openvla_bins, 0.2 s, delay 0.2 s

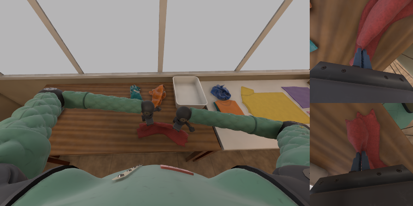R 166 189 759, 0 61 80, -58 65 -49, 4. L -45 155 785, 0 61 79, 27 76 -59, 3. Base. Head 0 52. Camera 793, 0 -61 -79

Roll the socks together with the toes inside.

126 140 138 128 128 128 13 126 140 139 128 129 129 1 128 128 128 128 128
